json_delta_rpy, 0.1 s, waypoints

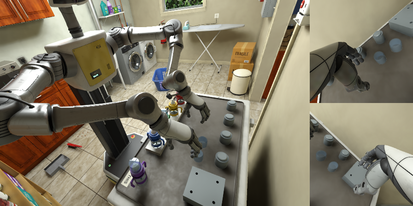R 723 -216 207, -1 2 -100, 97 25 0, 60, tips 12 13 134, 25 89 136, 6 89 135, -11 90 132. L 696 36 119, 0 1 -100, -100 8 0, 61, tips 12 -12 134, 25 -89 135, 7 -89 135, -12 -90 132. Base. Camera 853 -501 658, -48 64 -60, 86 49 -16

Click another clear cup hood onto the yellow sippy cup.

{"right": {"position": {"x": 12.5, "y": -13.1, "z": -1.1}, "rotation": {"roll": -0.7, "pitch": -0.5, "yaw": -6.4}, "thumb": {"thumb_x": -0.4, "thumb_y": -0.5, "thumb_z": 0.0}, "index": {"index_x": -0.1, "index_y": -0.4, "index_z": 0.0}, "middle": {"middle_x": 0.0, "middle_y": -0.5, "middle_z": 0.0}, "ring": {"ring_x": 0.0, "ring_y": 0.2, "ring_z": 0.0}}, "left": {"position": {"x": 44.0, "y": -49.6, "z": -34.5}, "rotation": {"roll": -0.6, "pitch": -0.3, "yaw": -8.6}, "grip": 0.59, "thumb": {"thumb_x": -0.1, "thumb_y": 0.7, "thumb_z": 0.1}, "index": {"index_x": 0.0, "index_y": -0.2, "index_z": 0.0}, "middle": {"middle_x": -0.2, "middle_y": 0.0, "middle_z": -0.3}, "ring": {"ring_x": 0.0, "ring_y": 0.5, "ring_z": 0.0}}, "base": {"forward": -0.3, "left": 0.3, "turn_left": 0.0}}
